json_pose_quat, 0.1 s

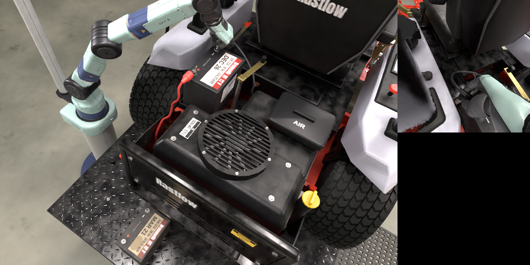R 514 257 1293, -35 6 -93, 77 58 -25, 3, tips 15 57 118, 23 59 124, 4 92 128, -14 27 82, -22 42 50. Camera 859 -480 1929, -23 50 -83, 84 54 9
{"arm": {"position": [0.514, 0.257, 1.293], "rotation": [0.172, -0.454, -0.872, 0.055], "gripper": 0.003, "thumb": [0.015, 0.057, 0.118], "index": [0.023, 0.059, 0.124], "middle": [0.004, 0.092, 0.128], "ring": [-0.014, 0.027, 0.082], "little": [-0.022, 0.042, 0.050]}}

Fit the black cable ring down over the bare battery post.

{"arm": {"position": [0.514, 0.257, 1.289], "rotation": [0.173, -0.452, -0.873, 0.054], "gripper": 0.000, "thumb": [0.021, 0.075, 0.106], "index": [0.020, 0.041, 0.117], "ring": [-0.014, 0.027, 0.083]}}
